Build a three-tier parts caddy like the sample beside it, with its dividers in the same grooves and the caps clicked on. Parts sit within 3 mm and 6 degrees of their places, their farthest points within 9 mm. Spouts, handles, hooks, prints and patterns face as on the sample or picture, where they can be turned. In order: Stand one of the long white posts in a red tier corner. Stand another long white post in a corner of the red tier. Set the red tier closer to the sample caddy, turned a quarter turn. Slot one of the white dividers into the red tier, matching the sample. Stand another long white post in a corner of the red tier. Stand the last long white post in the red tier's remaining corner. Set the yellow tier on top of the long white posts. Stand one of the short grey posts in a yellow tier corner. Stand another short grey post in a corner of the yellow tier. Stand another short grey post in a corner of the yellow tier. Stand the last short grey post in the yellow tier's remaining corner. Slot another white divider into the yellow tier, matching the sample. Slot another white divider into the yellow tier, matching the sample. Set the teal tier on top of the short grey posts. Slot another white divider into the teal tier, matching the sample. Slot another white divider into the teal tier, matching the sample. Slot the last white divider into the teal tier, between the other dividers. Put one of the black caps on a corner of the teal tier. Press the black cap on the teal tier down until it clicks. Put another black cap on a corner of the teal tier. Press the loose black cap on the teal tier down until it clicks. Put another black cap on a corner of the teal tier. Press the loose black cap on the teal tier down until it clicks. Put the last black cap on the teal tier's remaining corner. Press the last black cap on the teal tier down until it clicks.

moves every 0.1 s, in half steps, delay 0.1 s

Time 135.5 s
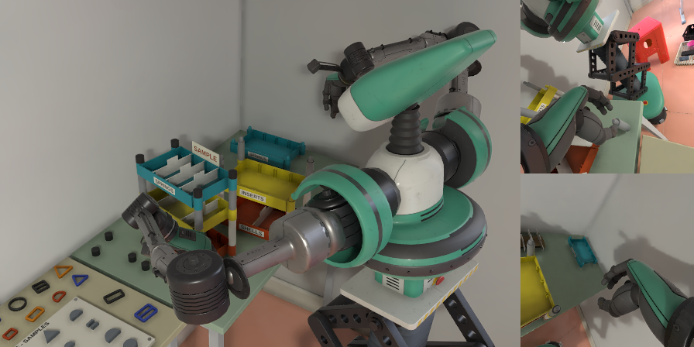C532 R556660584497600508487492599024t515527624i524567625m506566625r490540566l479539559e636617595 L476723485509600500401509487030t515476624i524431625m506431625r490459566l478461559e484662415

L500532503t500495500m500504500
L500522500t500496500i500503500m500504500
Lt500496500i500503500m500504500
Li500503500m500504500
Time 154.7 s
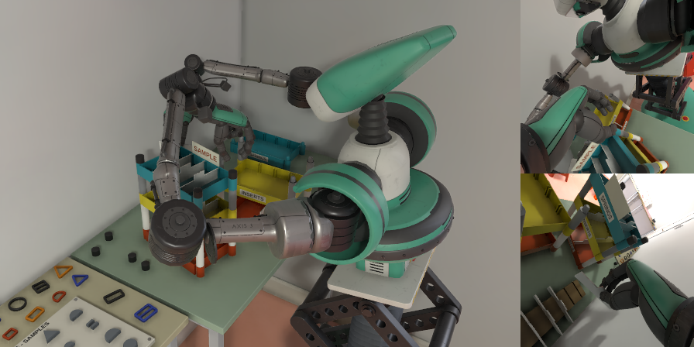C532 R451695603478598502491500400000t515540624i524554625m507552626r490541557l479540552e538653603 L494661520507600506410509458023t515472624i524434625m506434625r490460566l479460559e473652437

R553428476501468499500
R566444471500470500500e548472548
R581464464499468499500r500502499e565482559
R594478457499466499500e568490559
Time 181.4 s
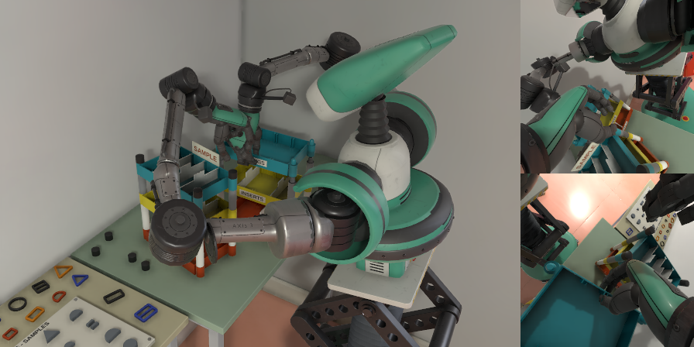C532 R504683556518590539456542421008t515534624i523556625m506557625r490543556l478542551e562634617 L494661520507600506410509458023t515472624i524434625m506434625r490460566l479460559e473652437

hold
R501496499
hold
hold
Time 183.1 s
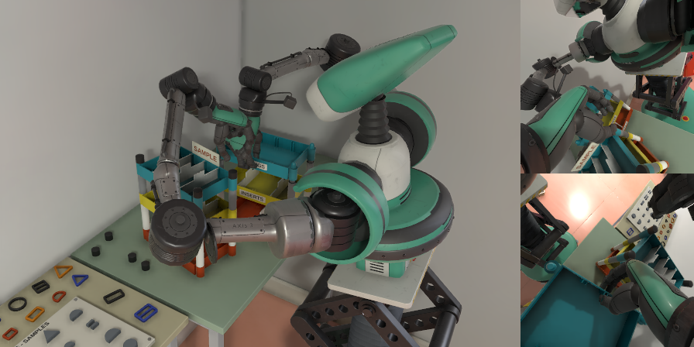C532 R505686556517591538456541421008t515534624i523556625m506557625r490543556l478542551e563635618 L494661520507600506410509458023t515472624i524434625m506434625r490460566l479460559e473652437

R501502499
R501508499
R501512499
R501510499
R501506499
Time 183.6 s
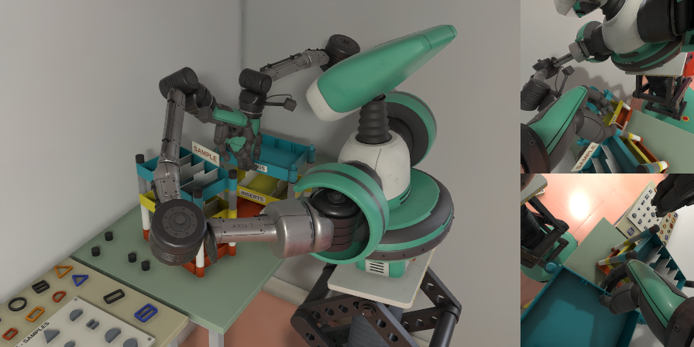C532 R505687556517591538456541421008t515534624i523556625m506557625r490543556l478542551e563636618 L494661520507600506410509458023t515472624i524434625m506434625r490460566l479460559e473652437

Rt503517494i499494498
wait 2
R501500501t501509498i500497499m500497499
R501498501t499500500i499500500m500499500e503494500
Rt500499500i500501500m500501500e503494500
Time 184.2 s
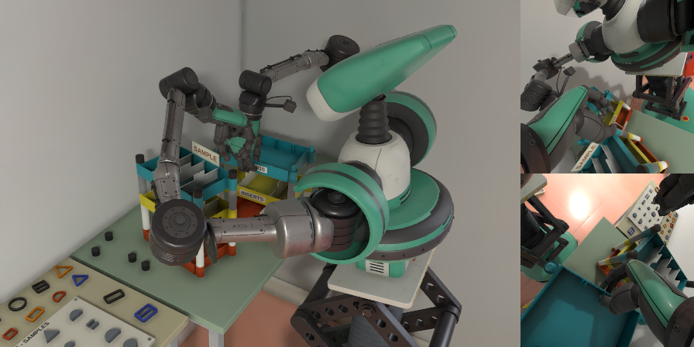C532 R505688556517591538456541420008t515533624i524556625m506556625r490543556l478542551e562636618 L494661520507600506410509458023t515472624i524434625m506434625r490460566l479460559e473652437

R500498500500500500500t500499500i500501500m500502500
Rt500498500i500502500m500503500
R500494500t500498500i500503500m500503500
R501484499t500495500i500508500m500506500r500498504l500499503
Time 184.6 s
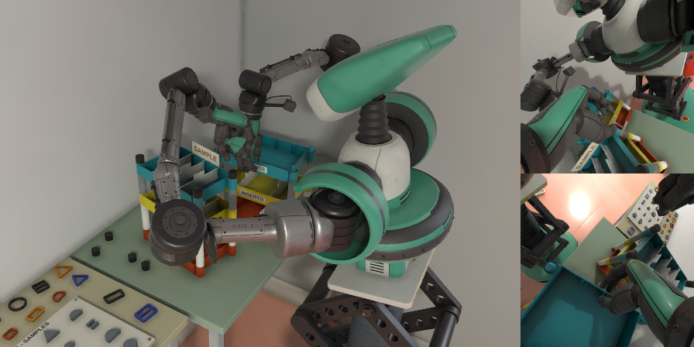C532 R505688556517591538456541420013t515530624i523558625m506559625r490543556l478542551e563635618 L494661520507600506410509458023t515472624i524434625m506434625r490460566l479460559e473652437

R500470500t500498500r500499503
R499454504r500498507l501498506
R493444510499500501500m500502501r500500504
R480446530496500504500r500500504l500500503e514488502
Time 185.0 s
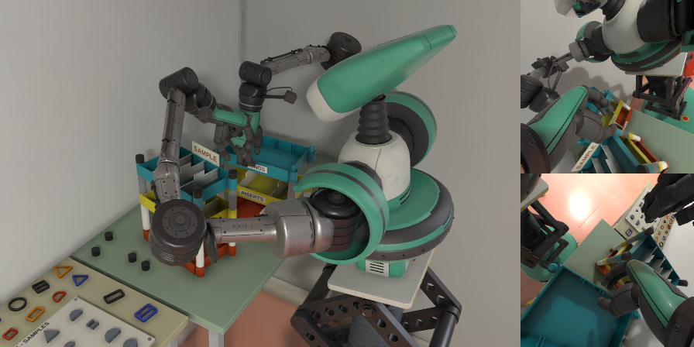C532 R505681557517591538456541420022t515528624i523565625m506564625r490541561l478540556e563634618 L494661520507600506410509458023t515472624i524434625m506434625r490460566l479460559e473652437

R463456553494500506500r500500502l500500502e514496505
R447470576495500509500r500500502l500500502e513508510
R436486588493498510500e509518511
R430496594493498510500r500499501e505522510
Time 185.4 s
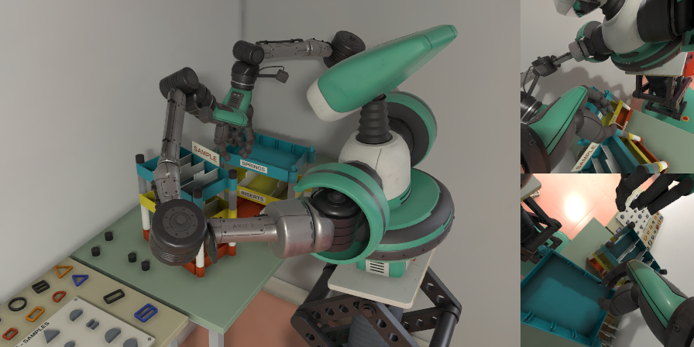C532 R494673571511594534454535419023t515528624i523565625m506565626r490541565l478539559e566634619 L494661520507600506410509458023t515472624i524434625m506434625r490460566l479460559e473652437

R432502595493498510500r500499501e497520506
R432502595493500510500e490518502
R432500595493500510500e483516498
R432502592493498510500e474516492
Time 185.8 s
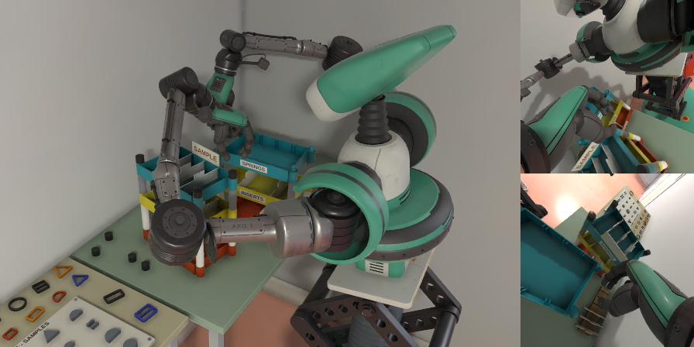C532 R482673588506596529452528417023t515528624i523565625m506565626r490540565l478539559e565637620 L494661520507600506410509458023t515472624i524434625m506434625r490460566l479460559e473652437

R432502592493498510500
R436510588493498510500
R440518581495500511500
R448534569496500510500
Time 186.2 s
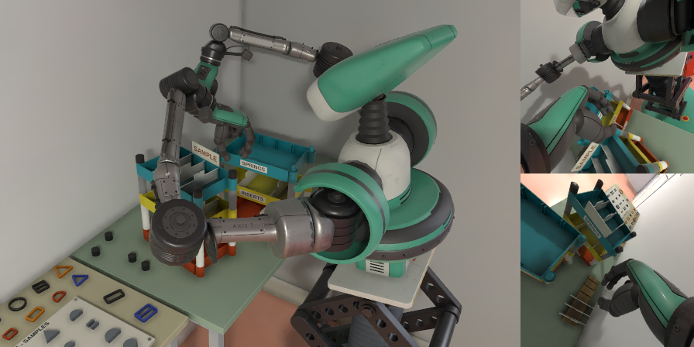C532 R468674606500597523452520415023t515528624i523565625m506565626r490540566l478539559e558641618 L494661520507600506410509458023t515472624i524434625m506434625r490460566l479460559e473652437

R459548558496498510500
R469566542495498509500
R478580532495500509500e493534502
R486596517495500509500
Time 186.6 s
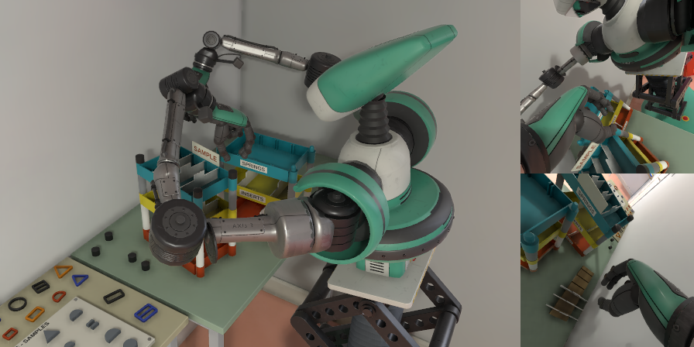C532 R460688617493598519451513414023t515528624i523565625m506565626r490540566l478539559e552649615 L494661520507600506410509458023t515472624i524434625m506434625r490460566l479460559e473652437

R496606510493498510500
R500614503492498512500
R503614503492500512500
R503612500493500510500e516554509
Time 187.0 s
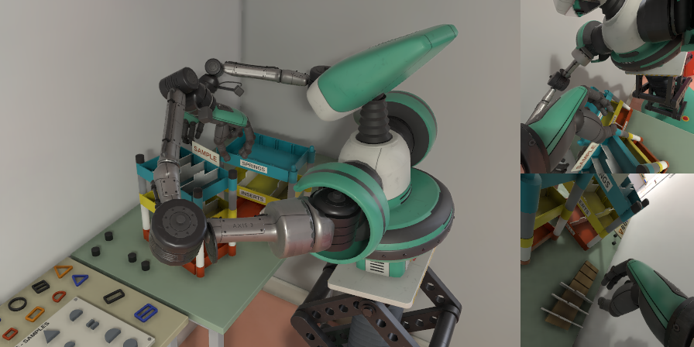C532 R459707619487598515451507413023t515528624i523565625m506565626r490540566l478539559e554657617 L494661520507600506410509458023t515472624i524434625m506434625r490460566l479460559e473652437

R501606501493498510500e509548503
R500582500496498507500
R500556500
R501526499
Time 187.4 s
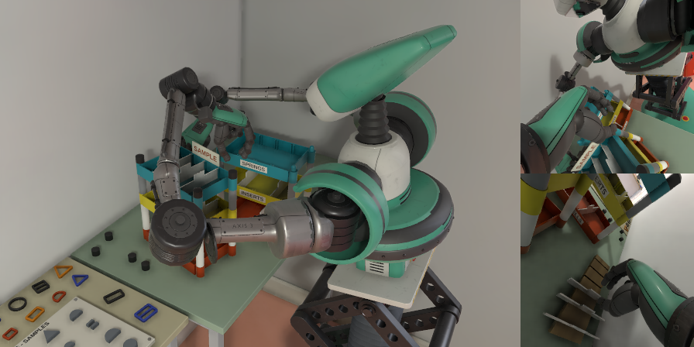C532 R459728619482598511452501413023t515528624i523565625m506565626r490540566l478539559e556669618 L494661520507600506410509458023t515472624i524434625m506434625r490460566l479460559e473652437

hold
hold
hold
R500516500499500501500t500503500i500498500m500497500
R499530501t500505500i500496500m500494500
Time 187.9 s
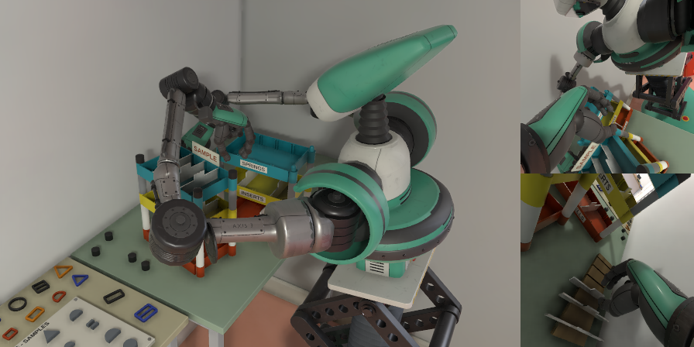C532 R459729619481598511452501413022t515528624i523565625m506565626r490540566l478539559e556670618 L494661520507600506410509458023t515472624i524434625m506434625r490460566l479460559e473652437

R500534500i500496500
R499524501t500505500i500496500m500494500
R500514500t500504500i500496500m500494500
Rt500504500i500496500m500494500
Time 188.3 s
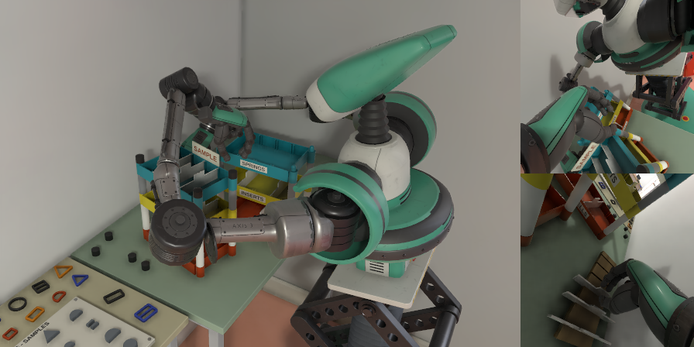C532 R459735619481598510452500413012t515533624i523561625m506559626r490540566l478539559e555672617 L494661520507600506410509458023t515472624i524434625m506434625r490460566l479460559e473652437

Rt500505500i500495500m500494499
Rt500505500i500495500m500495499
Rt500503500i500495500m500499500
Rt500499500i500495500
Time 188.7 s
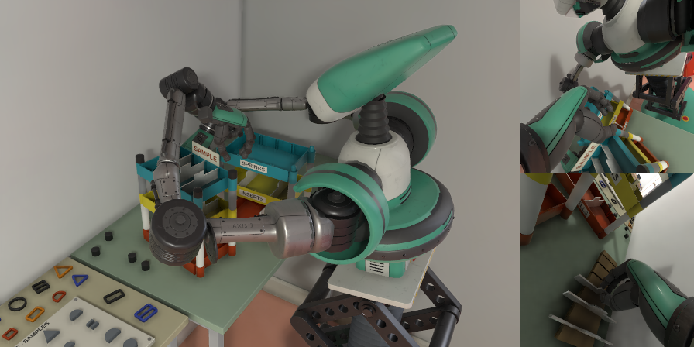C532 R459735619481598510452500412002t515537625i524556625m506553626r490540566l478539559e555673616 L494661520507600506410509458023t515472624i524434625m506434625r490460566l479460559e473652437

Rt501505498i500499499m500497498
R500498500t501510497i499498499m500495498r500500498l501500498
R500488500t501515495i499497498m499494497r500500497
R500474500t501513496l501500497
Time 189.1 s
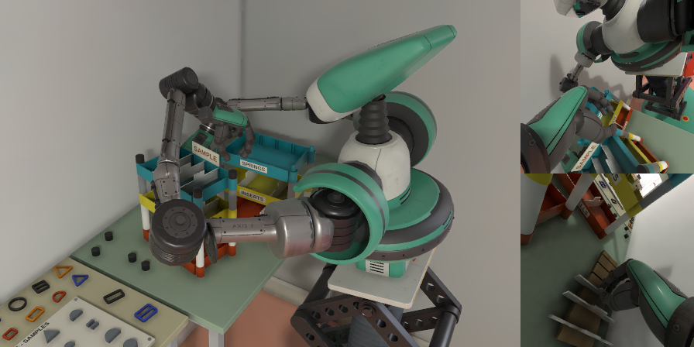C532 R459735619481598510452500413000t515538624i524553625m507553625r490540565l479539559e555673616 L494661520507600506410509458023t515472624i524434625m506434625r490460566l479460559e473652437

R501456499500508500500i499495498m499493496r500500497
R501444499500518500500t501511496r500500497l500500498
R500426500500528500500m500493497l500500498e532456525
R500412500500534500500r500500497l500501498e533448523
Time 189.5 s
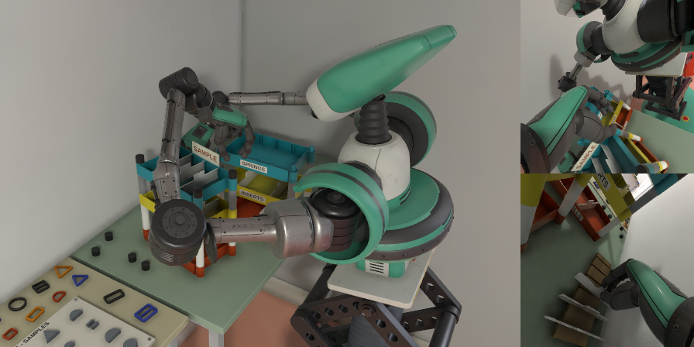C532 R459728619481598512447500415000t515540624i524554625m506553625r490540561l479540556e558669619 L494661520507600506410509458023t515472624i524434625m506434625r490460566l479460559e473652437

R500404497500538500500e530446520
R500404497500538500500r500501497l500501498e527448515
R500406497500538500500e523450511
R500404497500538500500e519450507
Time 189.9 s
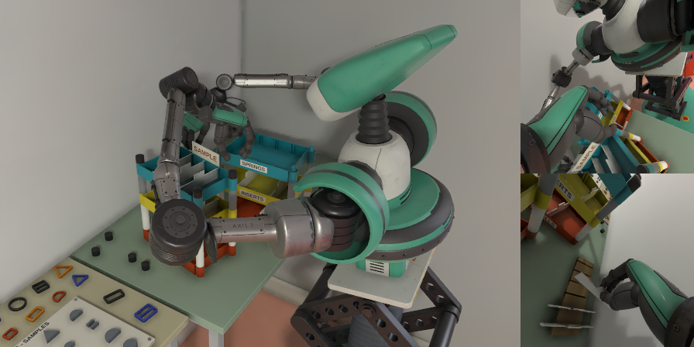C532 R459710619485598516427500431000t515540624i524554625m507552626r490540558l479541553e564659623 L494661520507600506410509458023t515472624i524434625m506434625r490460566l479460559e473652437

R507406493499538499500r499501499l500501498e521448504
R514408485499538499500
R523412475500538500500
R533420465500538500500r500501499
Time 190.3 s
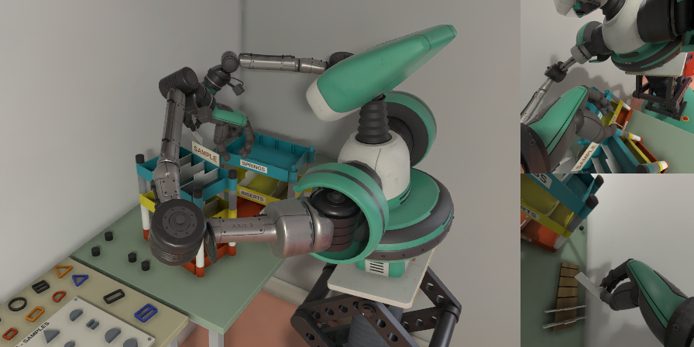C532 R460690617489598519412499453000t515540624i524554625m507552626r490542557l478542551e568648624 L494661520507600506410509458023t515472624i524434625m506434625r490460566l479460559e473652437

R544432456500538500500
R552446451499538499500
R559460443499538499500e535466500
R561466439499538499500e532464498
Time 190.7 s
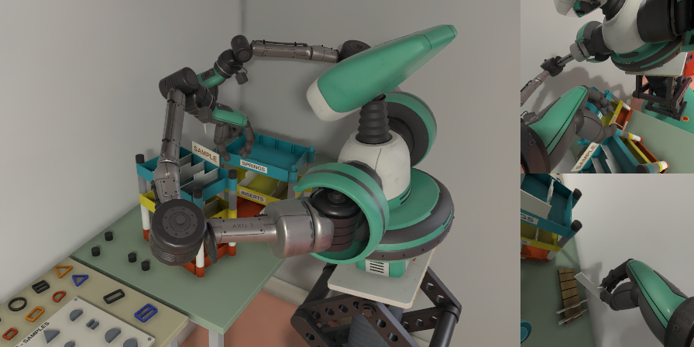C532 R469677609494598521403499477000t515540624i524554625m507552626r490542556l478542551e576641625 L494661520507600506410509458023t515472624i524434625m506434625r490460566l479460559e473652437

R563472436499538499500
R565474435499538499500
R565474437499540499500
R565474437499540499500
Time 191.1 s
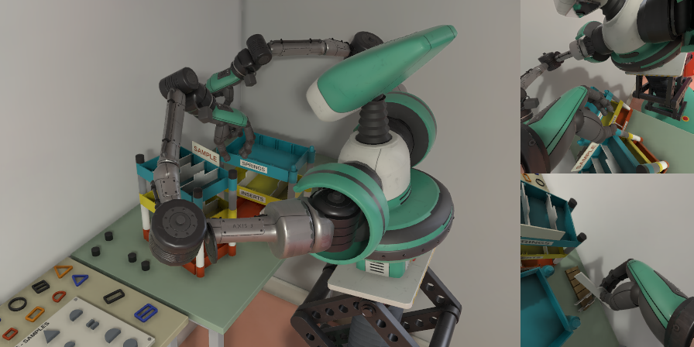C532 R483670595500598521400498507000t515540624i524554625m507552626r490542556l478542551e582633624 L494661520507600506410509458023t515472624i524434625m506434625r490460566l479460559e473652437

R566478436500538497500
R565488435500538497500e490462482
R558504442500536497500e485464481
R548520452499530499500
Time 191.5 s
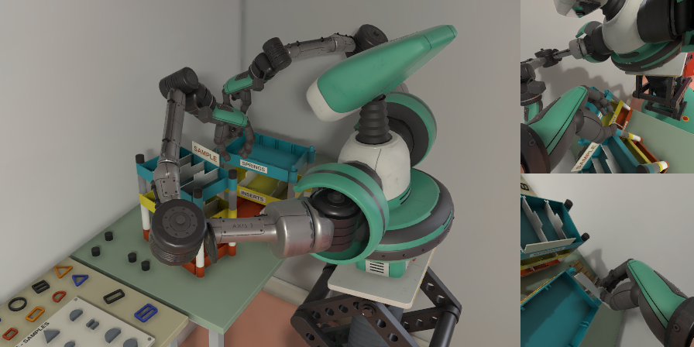C532 R495667584505598520405498530000t515540624i524554625m507552626r490542556l478542551e581628622 L494661520507600506410509458023t515472624i524434625m506434625r490460566l479460559e473652437

R530534471499520499500
R512534487499510499500
R503524497500504497500
hold
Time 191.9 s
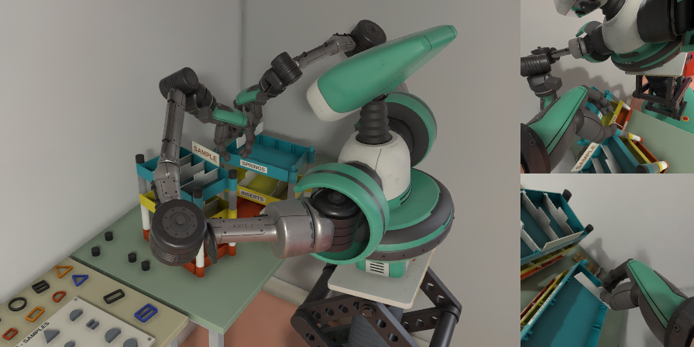C532 R502672577508598519411498545000t515540624i524554625m507552626r490542556l478542551e579626620 L494661520507600506410509458023t515472624i524434625m506434625r490460566l479460559e473652437

hold
hold
R500504497503494500500
R500510497507488501500
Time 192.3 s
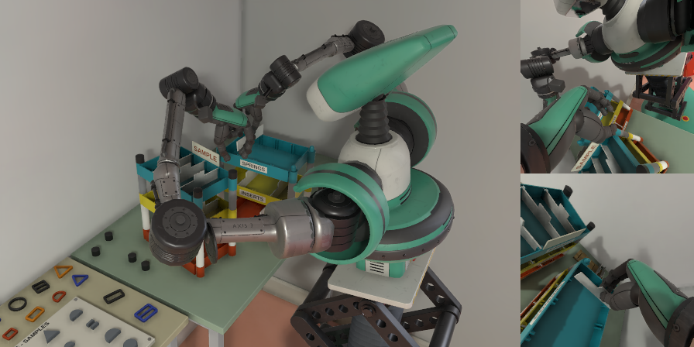C532 R502673577508598519411499545000t515540624i524554625m507552626r490542556l478542551e578626620 L494661520507600506410509458023t515472624i524434625m506434625r490460566l479460559e473652437

R501512499507490501500
R500510500
R500514500500498500500
R501522499
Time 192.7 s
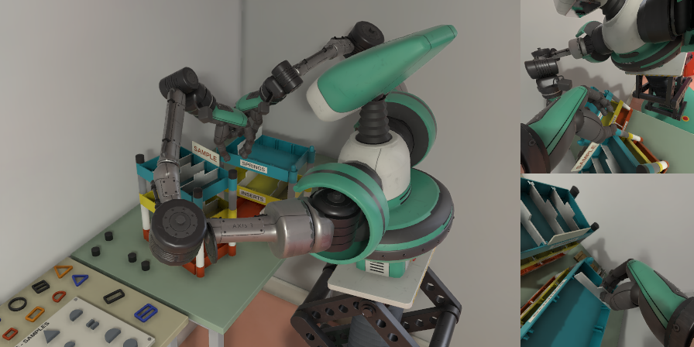C532 R502675577507597523408497540000t515540624i524554625m507552626r490542556l478542551e578627620 L494661520507600506410509458023t515472624i524434625m506434625r490460566l479460559e473652437

R500528500
R500530500
R500526500
R501520499
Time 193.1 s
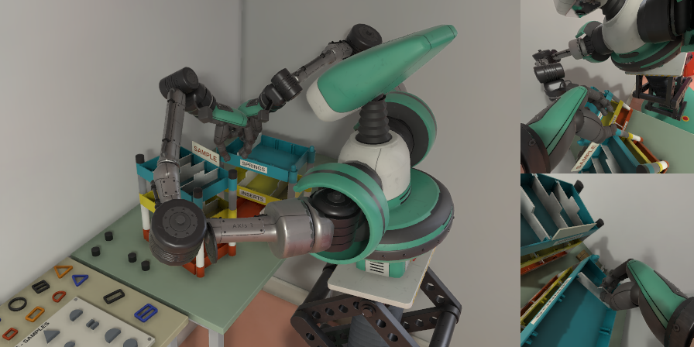C532 R502681577507597523408497539000t515540624i524554625m507552626r490542556l478542551e577629621 L494661520507600506410509458023t515472624i524434625m506434625r490460566l479460559e473652437

R501512499
hold
hold
R500498500t500508498i499496499m499494497e503492497
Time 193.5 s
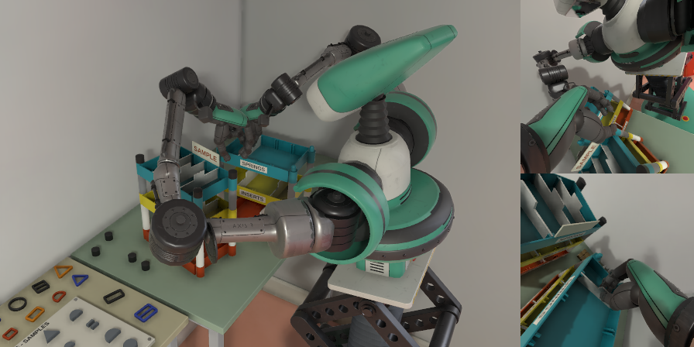C532 R502683577506597523408497539000t515540624i524554625m507552626r490542556l478542551e576630621 L494661520507600506410509458023t515472624i524434625m506434625r490460566l479460559e473652437

Rt500503499i500499499m500498499
Rt500499500i500501500m500501500
R501498501
R501496501t500498500i500502500m500502500
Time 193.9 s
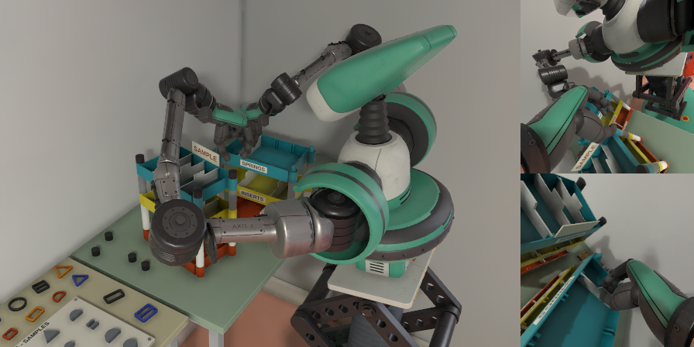C532 R502683577507597523408497539002t515538624i524555625m507554626r490542556l478542551e577629621 L494661520507600506410509458023t515472624i524434625m506434625r490460566l479460559e473652437

R500494500t500498500i500503500m500503500
R500484500t500494500i500506500m500507500r500499501l500499501
R499472501t500492500i500508500m500510500r500497503
R493460510500492500500t500494500r500498506l501498505
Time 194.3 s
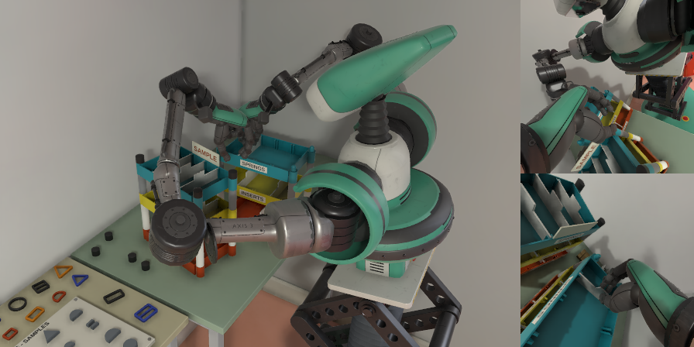C532 R502681577507597523408497540010t515534624i524559625m507559626r490542557l478541551e577629621 L494661520507600506410509458023t515472624i524434625m506434625r490460566l479460559e473652437

R484458520500484500500l501499504
R467468543500474500500m499501499l501498504
R453482561500466500500r500500502l501499503
R445498572499462499500r500500502e532532519
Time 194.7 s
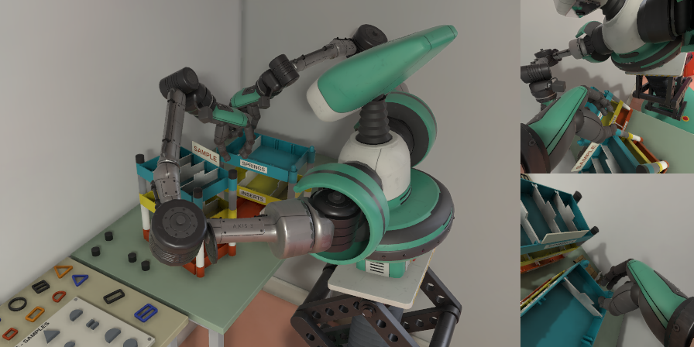C532 R496673585503597524403497524020t515530624i524564625m506565625r490540562l479539557e583631623 L494661520507600506410509458023t515472624i524434625m506434625r490460566l479460559e473652437

R443508575499460499500r500500502l500500502e526530516
R443514575500460500500r500500502
R443516575499460501500r500500502l500500501
R443518575499460501500l500500501
